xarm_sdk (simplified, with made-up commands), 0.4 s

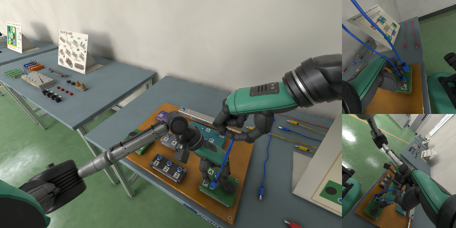R 352 -31 1086, 0 5 -100, 15 99 5, 0, tips 18 39 107, 19 52 108, 6 45 63, -10 43 56, -22 42 51. L 353 -24 884, -24 -12 -96, -20 98 -7, 12, tips 15 -33 125, 24 -61 126, 6 -60 126, -10 -40 66, -22 -39 60. Base. Head 18 36. Camera 124 26 1336, 71 24 -66, 30 -95 -3
right.set_servo_cartesian([352.4, -30.5, 1086.3, 177.1, -0.7, 171.3])
right.set_gripper_position(0)
right.move_thumb(17.6, 38.6, 107.3)
right.move_index(19.1, 51.8, 108.0)
right.move_middle(6.3, 44.8, 62.9)
right.move_ring(-10.0, 42.8, 55.8)
right.move_little(-21.7, 41.6, 50.6)
left.set_servo_cartesian([353.1, -24.1, 883.9, -175.9, -14.8, -169.2])
left.set_gripper_position(110)
left.move_thumb(15.0, -32.7, 124.7)
left.move_index(23.9, -60.5, 125.5)
left.move_middle(6.2, -59.6, 125.9)
left.move_ring(-10.1, -40.0, 66.1)
left.move_little(-21.6, -38.6, 59.7)
base.move(0.0, 0.0, 0.0)
head.move(17.6, 36.4)

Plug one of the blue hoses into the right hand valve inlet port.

right.move_thumb(18.6, 46.6, 102.4)
right.move_index(20.3, 45.8, 104.3)
right.move_middle(6.3, 44.3, 63.2)
right.move_ring(-9.9, 42.4, 55.9)
right.move_little(-21.2, 41.3, 50.8)
left.set_servo_cartesian([353.1, -24.1, 884.0, -175.9, -14.8, -169.2])
left.set_gripper_position(0)
left.move_thumb(15.1, -41.4, 124.7)
left.move_index(24.0, -51.6, 125.7)
left.move_middle(6.2, -57.5, 125.1)
left.move_ring(-10.2, -40.1, 65.8)
left.move_little(-21.1, -39.1, 59.3)
base.move(0.0, 0.1, 0.0)
